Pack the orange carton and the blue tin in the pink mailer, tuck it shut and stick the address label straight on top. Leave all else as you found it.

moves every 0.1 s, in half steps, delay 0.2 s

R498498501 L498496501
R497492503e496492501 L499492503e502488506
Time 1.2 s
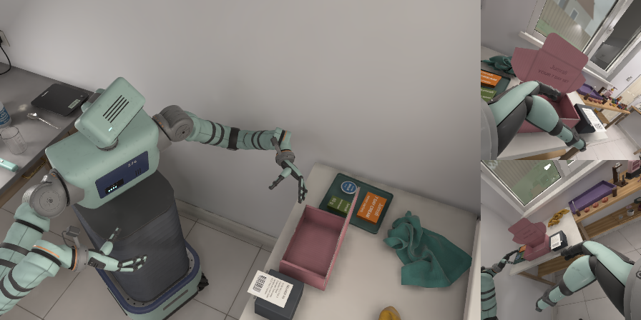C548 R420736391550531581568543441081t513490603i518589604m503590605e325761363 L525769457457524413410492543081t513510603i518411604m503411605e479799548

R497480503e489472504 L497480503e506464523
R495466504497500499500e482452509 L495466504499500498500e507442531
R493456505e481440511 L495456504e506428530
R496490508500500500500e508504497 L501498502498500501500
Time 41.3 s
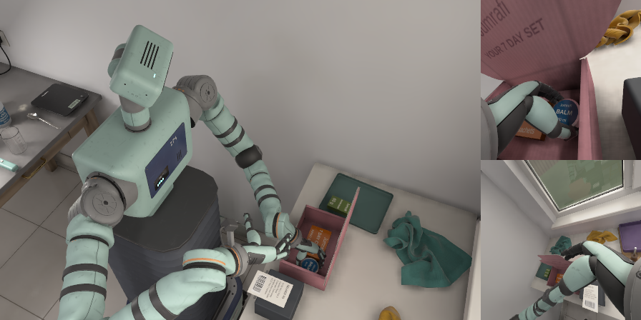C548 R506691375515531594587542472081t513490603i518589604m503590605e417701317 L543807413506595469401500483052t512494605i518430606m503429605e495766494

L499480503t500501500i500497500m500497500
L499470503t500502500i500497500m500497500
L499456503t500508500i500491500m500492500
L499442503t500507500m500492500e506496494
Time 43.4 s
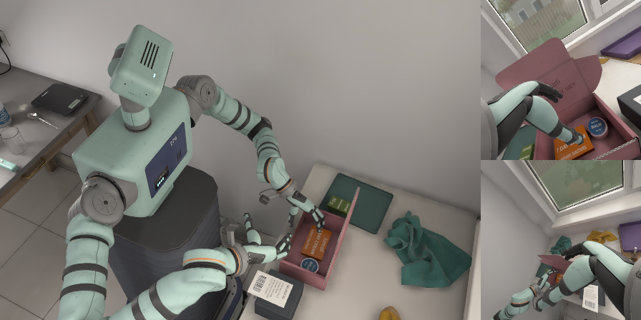C548 R506691375515531594587542472081t513490603i518589604m503590605e417701317 L537769426509594467407520531072t513503605i518419606m503418605e504758518

L502500506502502499500
L510506509511506500500e506496500
L521516518524512502500e511494494
L531524527536518504500e514490493
L538528535544528505500e518486491
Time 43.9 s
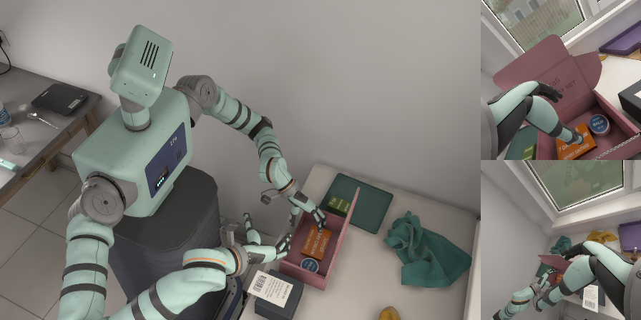C548 R506691375515531594587542472081t513490603i518589604m503590605e417701317 L539771427508596472408518535072t513503605i518419606m503418605e504757518

L543526544550538510500e521484488
L543522550550548516500e523482488
L541512556546560522500e524478485
L539500556537570527500e526474484
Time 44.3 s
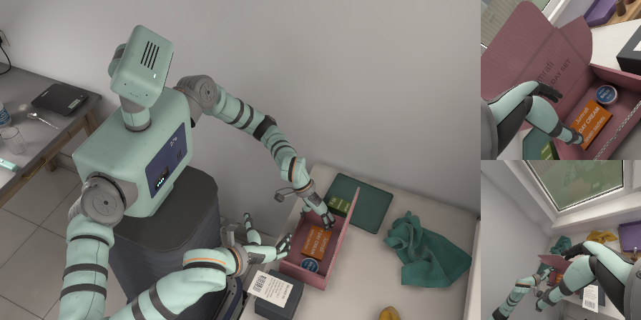C548 R506691375515531594587542472081t513490603i518589604m503590605e417701317 L547777437499600506419496559072t513503605i518419606m503418605e508755517

L535488551525582527500e528472484
L532476544507590527500e528472484
L530466538490594527500e528470484
L528458530473594520500e526470484
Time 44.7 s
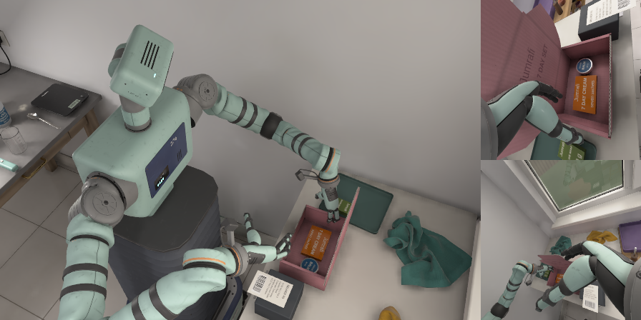C548 R506691375515531594587542472081t513490603i518589604m503590605e416701317 L556777449491594532467467588072t513503605i518419606m503418605e514749514

L526450520458592513500e524472483
L523446511446586504500e522472484
L523444505439576496500
L522446501439564490500
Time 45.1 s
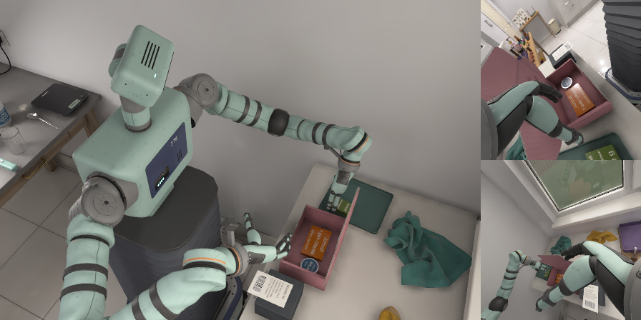C548 R506691375515531594587542472081t513490603i518589604m503590605e416701317 L562768454497599513537489592072t513503605i518419606m503418605e519743511

L517450500442552487500
L513456500449538486500
L510466499459526487500
L506478500473516490500e506490498
